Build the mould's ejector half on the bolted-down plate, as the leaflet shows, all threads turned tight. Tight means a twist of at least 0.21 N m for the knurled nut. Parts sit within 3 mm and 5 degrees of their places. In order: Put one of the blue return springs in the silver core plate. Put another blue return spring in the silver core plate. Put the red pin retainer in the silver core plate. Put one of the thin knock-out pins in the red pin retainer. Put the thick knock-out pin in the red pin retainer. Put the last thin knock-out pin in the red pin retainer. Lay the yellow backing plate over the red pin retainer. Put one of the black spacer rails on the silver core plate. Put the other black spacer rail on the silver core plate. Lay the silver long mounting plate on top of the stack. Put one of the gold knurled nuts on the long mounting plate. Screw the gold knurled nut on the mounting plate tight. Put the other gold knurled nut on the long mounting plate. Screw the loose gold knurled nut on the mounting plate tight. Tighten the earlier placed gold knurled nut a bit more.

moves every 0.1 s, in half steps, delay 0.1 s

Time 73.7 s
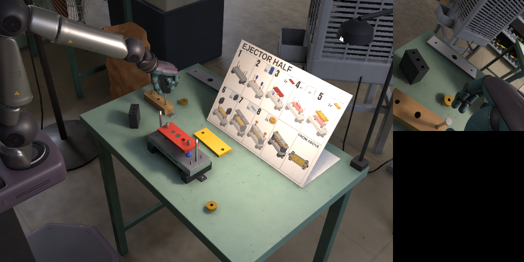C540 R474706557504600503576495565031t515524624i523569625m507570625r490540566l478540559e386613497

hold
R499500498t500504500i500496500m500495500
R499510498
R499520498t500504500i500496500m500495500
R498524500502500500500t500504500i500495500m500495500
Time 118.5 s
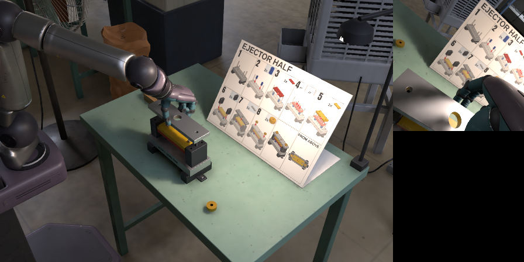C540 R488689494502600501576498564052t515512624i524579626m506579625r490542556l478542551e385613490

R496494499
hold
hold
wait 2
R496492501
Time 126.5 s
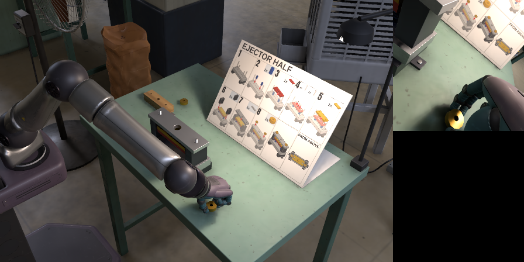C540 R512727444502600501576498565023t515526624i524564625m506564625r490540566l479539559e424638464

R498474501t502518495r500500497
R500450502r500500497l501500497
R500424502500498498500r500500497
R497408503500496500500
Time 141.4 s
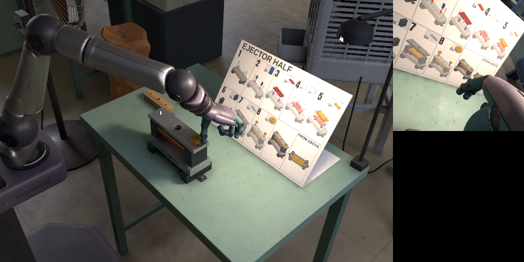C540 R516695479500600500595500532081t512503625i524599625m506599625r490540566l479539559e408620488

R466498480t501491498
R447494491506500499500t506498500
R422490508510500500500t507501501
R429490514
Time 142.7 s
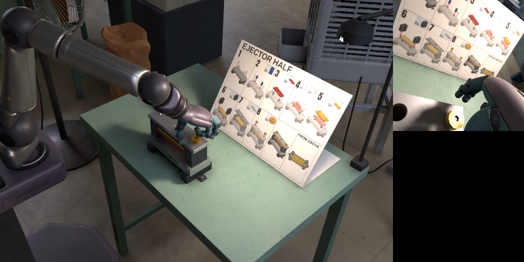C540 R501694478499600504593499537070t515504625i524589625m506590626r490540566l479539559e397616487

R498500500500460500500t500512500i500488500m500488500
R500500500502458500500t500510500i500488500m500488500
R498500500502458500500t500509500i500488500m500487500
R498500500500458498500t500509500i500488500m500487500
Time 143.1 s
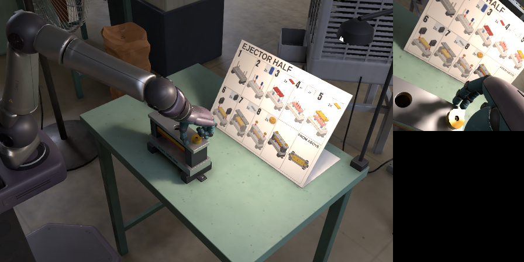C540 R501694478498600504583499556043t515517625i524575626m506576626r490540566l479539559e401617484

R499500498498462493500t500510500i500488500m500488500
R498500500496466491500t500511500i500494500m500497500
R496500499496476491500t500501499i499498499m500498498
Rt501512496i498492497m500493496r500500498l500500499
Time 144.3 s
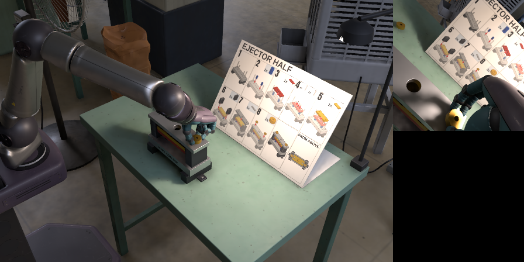C540 R501694478502600502563497577021t515527624i524564625m506563625r490540559l479540553e405620480

Rt502522493i498486496m500489496l500501498
Rt502525491i498485495m499487495
Rt502527490i497484494m500487494r499501499l500501499
R496498499500504500500
R496498499500528500500m500487494r500501499
R496498499500554500500
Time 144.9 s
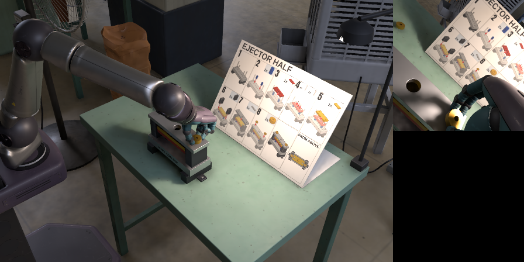C540 R501694478502600502564497577021t515528624i523564625m506563625r490542557l478542551e405620480

R496498499500578500500
R496498499500590500500
R496498499500592500500
R496498499500588500500
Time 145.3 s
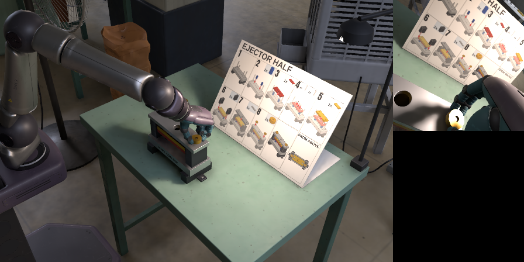C540 R501694478502600501587498549020t513528623i523563625m506563625r490542556l478542551e398616486

R496498499500580500500
R496498499498572500500
R496498499499566498500t506526491m499486494r499501499
R496498499499564498500
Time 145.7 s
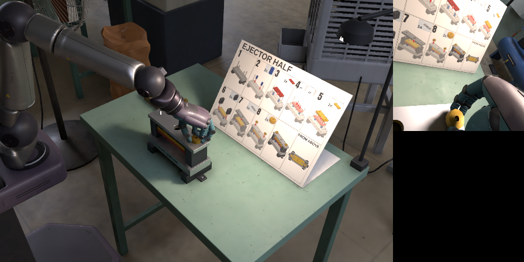C540 R501694478502600500600498504020t513528623i523563625m507564625r490542556l478542551e392614493

R496498499500564500500
R498498500500564500500
R498498500500568500500e514510561
R498498500498574500500
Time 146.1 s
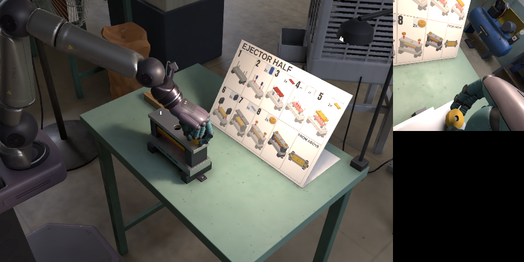C540 R501694478502600500595498469020t514528623i523564625m506563625r489543556l478542551e391614500

R498498500498584500500
R498498500498592500500
R498498500498594500500
R498498500498586500500
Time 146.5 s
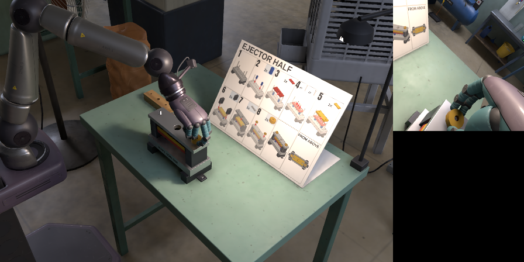C540 R501694478502600499572498430020t514528623i523564625m506563625r489543556l478542551e395617512

R498498500500560500500
R498498500500532500500
hold
R498498501500504500500
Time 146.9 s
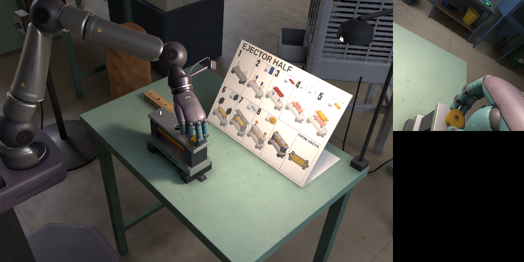C540 R501694478501600498540497408020t514528624i523564625m506563625r489543556l478542551e402622521

hold
hold
hold
R498498500500524500500t505528489i498483494m499486494
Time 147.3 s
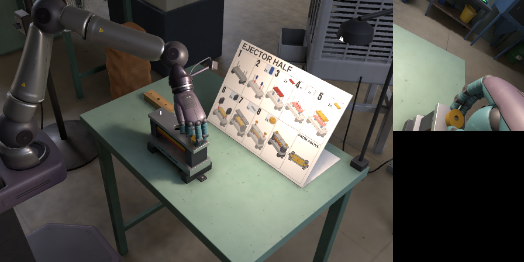C540 R501694478501600497538497408020t514528624i523564625m506563625r489543556l478542551e403623521

R498498500500548500500
R500498500500570500500
R500498500500580500500t505529489i497483494
R500498500500586500500
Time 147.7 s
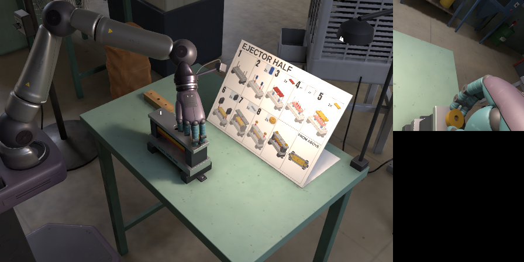C540 R501694478500600497512497401020t514528623i524564625m505562625r489543556l478542551e408627525

R500498500500588500500
R500498500500586500500
R498498500502576500500
R498498500502554500500
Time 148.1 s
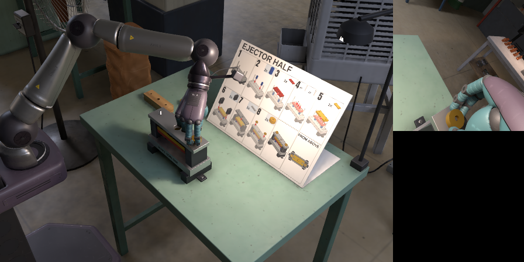C540 R501694478499600497464497407019t511529623i524563625m505563625r489543556l478542551e421637528

Rt511528489m501485493
hold
hold
hold
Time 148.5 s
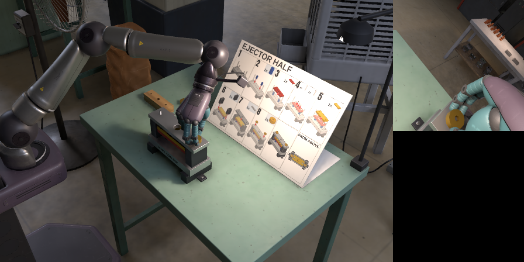C540 R501694478499600498448497414019t510529623i525562625m507564625r489543556l478542551e428643526

R498496500t510522493i497488496m499488495
R498492500t503508499i499496499m499496499
R498472501t500499500i500501500m500501500
R498452508500494500500t500497500i500503500m500503500
R494444535500476500500t500495499i500504499m500504499
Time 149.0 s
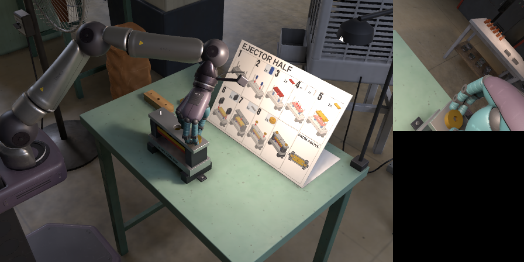C540 R501692478498600498448497414023t510527623i525564625m507566626r489543556l478542551e428642525

R490458568500452500500t502486500i500515500m500514499r500498504l501498502
R485486597500432500500t504489501i499514500m500513500r500499504l501498506
R483510613500420500500r500498507l500499504
R484528620500416500500t503498501i499503500m499502500l500499502
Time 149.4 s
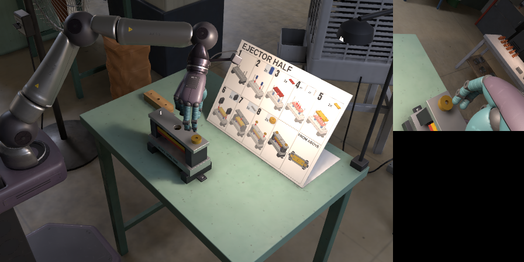C540 R500687489499600498473498404048t513515624i524578625m507579625r490541560l479540555e419637529

R483536621500414500500r500501503l500500502
R483540621500414500500r500500502
R483540623500414498500r500500502
R483538621500414498500l501500502
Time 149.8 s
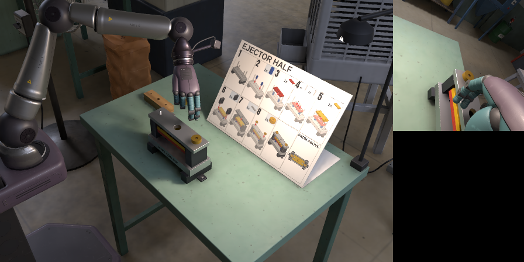C540 R497692509500600497522497403050t515514624i524579625m506579625r490541564l478540557e402629534

R483538623500412498500r500500502
R483538621500412500500r500500501
R483538621500414500500
R483538621500414500500
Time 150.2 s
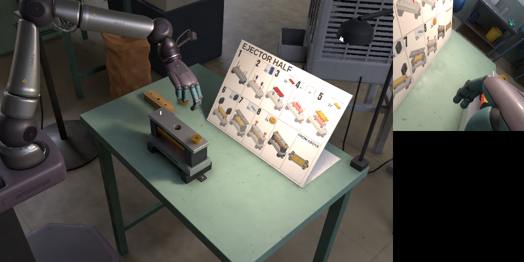C540 R494699530502600498566497425050t515514625i524579625m506579625r490541566l479539559e391623532

R483538621500414500500
R483538621502414500500
R486540620502414499500
R487550614502418499500
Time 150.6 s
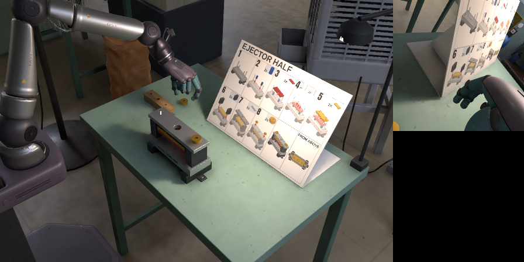C540 R492706550502600498594498466050t515514625i524579625m506579625r490541566l479539559e387621529

R488562602502426499500
R491568574502446500500
R494564542502468500500
R498546516
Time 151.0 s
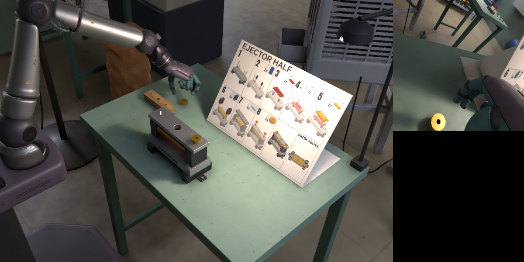C540 R490716567503600500600497505050t515514625i524579625m506579625r490541566l479539559e391621528

hold
hold
hold
R499500498500500500500
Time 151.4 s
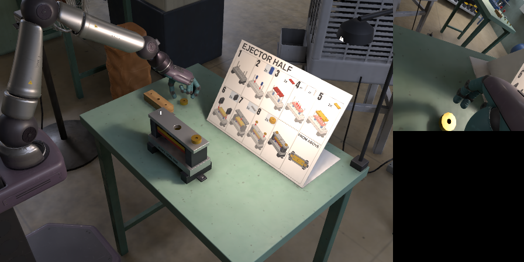C540 R490720568503600500600497508050t515514625i524579625m506579625r490541566l479539559e393623530

hold
R501508496t500505500i500495500m500495500
R501522494
R503534495t500505500i500495500m500495500
R501534496t500504500i500496500m500495500
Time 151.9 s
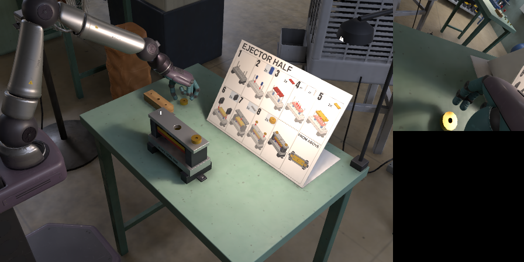C540 R490722568502600500600498509042t515518625i524575625m506575625r490541566l479539559e393623531

R500526498t500504500i500496500m500495500
R500514498t500504500i500496500m500495500
Rt500505500i500496500m500495500
Rt500505500i500496500m500495500
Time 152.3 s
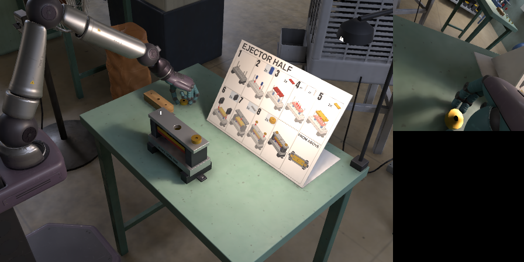C540 R490727568502600500600498509031t515523625i524570625m506569625r490541566l479539559e395625533

Rt500505500i500496500m500495500
Rt500505500i500496500m500495500
Rt500500499i500496500m500501500
Rt500507498i500498499m500497498
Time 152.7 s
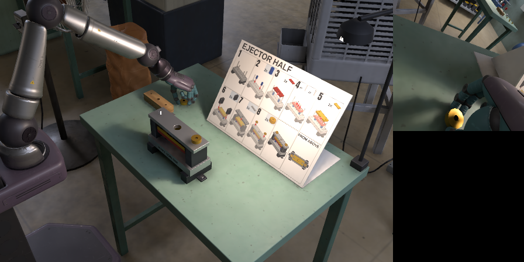C540 R490727568503600500600497508024t515526625i524566625m506565626r490541566l479539559e395625533

Rt501518495i499494498m500492497r500500498l500500499
Rt502523493i499492497m500490496r500500497l500500497
Rt502521494r500500497
Rt502519494i498491497m500490496r500500497l501501498
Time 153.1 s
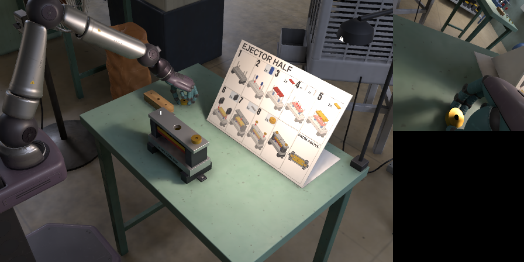C540 R490727568502600500600498508021t515529624i524566625m506565625r490540564l478540557e395625533

R499486498r500500497l501501498
R496464499l501501498
R496440499500498500500r500500497l500500498
R495422495500496500500
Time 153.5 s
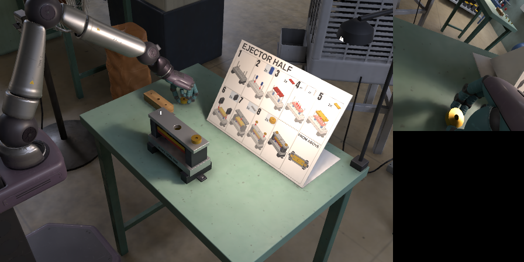C540 R490724568502600500600498508021t515529624i524566625m506564625r490540561l479541554e394624532

R496410489500492500500r500501497l500500498
R495404485500486500500t502522493i498489497m499489496l500501498
R493402476500478500500t503524492i498488497m499487495r500501498
R489402467500470500500t503527490i498487496m500486494r500501498l500501499
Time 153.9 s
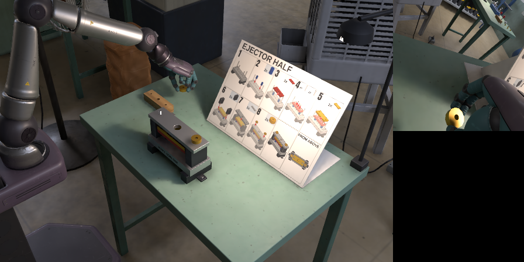C540 R489709566503600500599497514021t515529624i524566625m506564625r490541558l478541552e391620524

R486406454500460500500
R481412440502448500500r500501499
R480424429502436500500i498487496
R477436423500430500500
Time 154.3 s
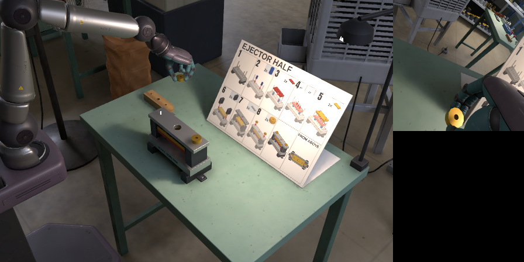C540 R487695559502600501593498537021t516529624i524565625m506564625r490542556l478542551e387614510

R476452420500424500500
R474466418500420498500
R475478416502418499500
R475486414502416499500
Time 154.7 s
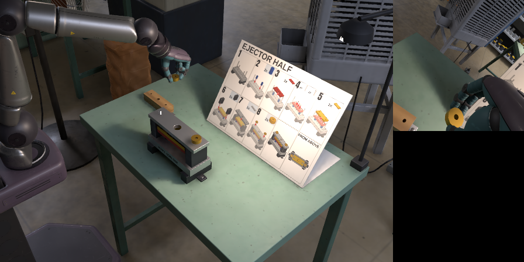C540 R483687545501600501570498572021t516529624i524565625m506564625r490542556l478542551e385612498

R473492413502416500500
R474498412502414500500
R472500409502414500500
R472500409500414500500
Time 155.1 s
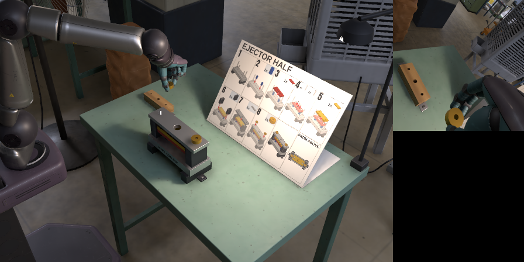C540 R479686531501600502529497596021t516529624i524565625m506564625r490542556l478542551e388613494

R472500409500416500500
R472502409500416502500
R476510420500426502500
R481524440498444501500
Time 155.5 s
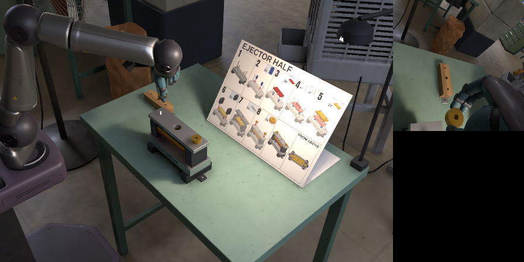C540 R475686517501600503482497598021t516529624i524565625m506564625r490542556l478542551e397615491

R486528462498466501500
R493522480
hold
R497504497500498502500
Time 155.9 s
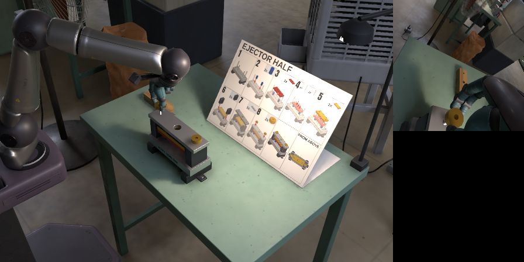C540 R474690511500600503463497593021t516529624i524565625m506564625r490542556l478542551e402618489

hold
hold
R500500500498500501500
R500504500497500503500
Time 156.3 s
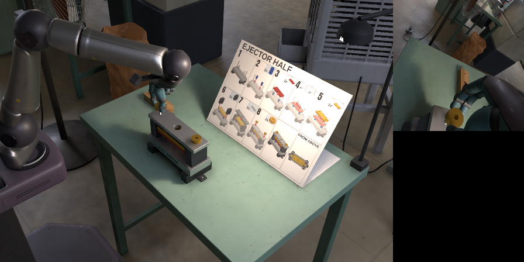C540 R473690511499600503462497593021t516529624i524565625m506564625r490542556l478542551e403618489

R500508500
R500512500
R498514500
R498516500
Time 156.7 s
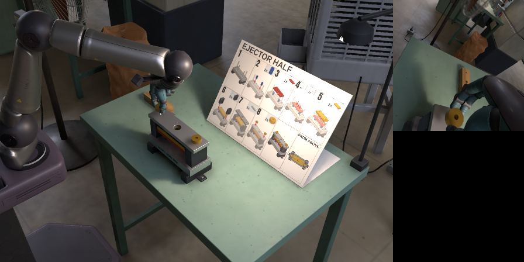C540 R474692511498600501462498593021t516529624i524565625m506564625r490542556l478542551e404618489

hold
R498506500500504500500
R497500497500530500500
R497498497500562500500
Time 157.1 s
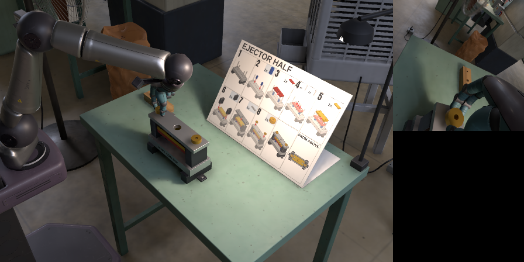C540 R474693511497600501464498593021t515529624i524565625m506564625r490542556l478542551e405619489

R497498497500594500500
R495498497500614500500
R495498497500626500500
R495498497500630500500
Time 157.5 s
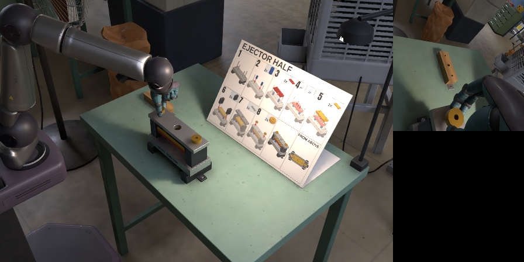C540 R474693511498600502514498599021t515529624i524565625m507564625r490542556l478542551e394615490

R494498499500622498500
R494498499500606498500
R494498499500572498500
R496498499
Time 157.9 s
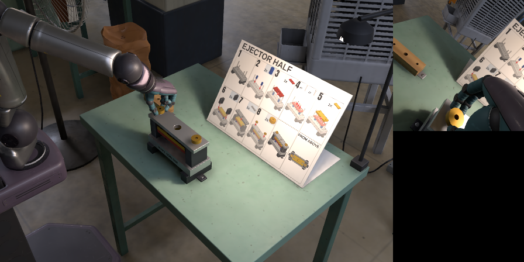C540 R473693510500600503572498569020t514529624i524565625m507564625r490542556l478542551e375611493

Rt506526490i497486495m499486494
hold
R498498500500502500500
hold
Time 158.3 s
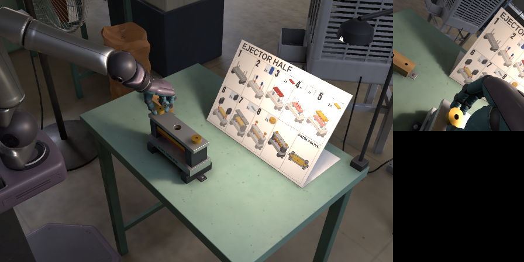C540 R473693510501600503579498561020t515530624i524565625m506564625r490542556l478542551e371611493

hold
hold
R498498501496500501500t502514496i499493498m500493497
R500500502494500501500t500501500i500500501m500499500
R503500505494500501500t500498500i500502500m500502500
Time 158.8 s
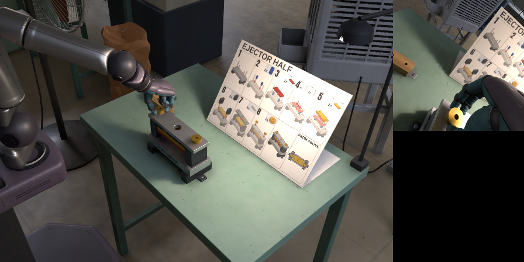C540 R473693510501600502580498560021t515529624i524566625m506565625r490542556l478542551e371611493

R506502508t500496500i500504500m500504500
R510502509t500490500i500511500m500511500r500499502l500499501
R514502510t501477499i500522500m500522500r500497503l500500503
R514502510t502467498i500529500m500526501r500499506l500499504
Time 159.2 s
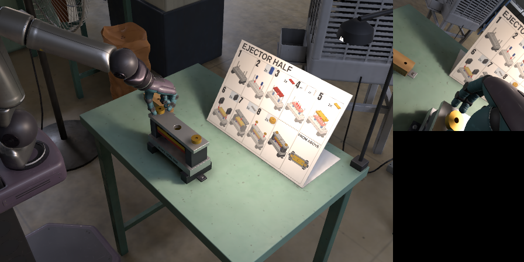C540 R474694512500600500580500560039t515520625i524574626m506573625r490542557l478541552e372611493

R514504511t500476499i499518500m500522500r500499504
R514504511t499490500i499509499r500500503l501498504
R514504511r500500502
R519502515t500502501r500500502l501499503
